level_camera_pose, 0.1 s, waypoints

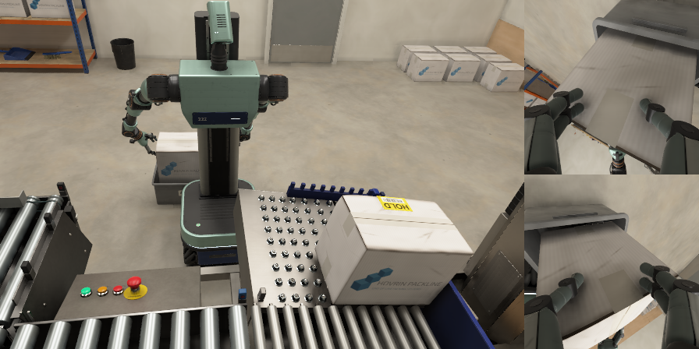R -571 1256 1815, 39 79 47, -19 -43 88, 79, tips 0 -49 146, 12 47 147, -12 48 147. L -200 1266 1868, -73 63 26, 2 40 -92, 79, tips 0 49 145, 12 -48 146, -12 -48 146. Camera 1613, 4 62 79, 100 -7 0
R357814704539579547481457588079t500500500i500500500m500500500 L450817717427563526502540408079t500500500i500500500m500500500

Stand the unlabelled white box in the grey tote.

R361821705542577547481457588078t500501501m500499499 L446823716425561526502541409064t500498500m500504501
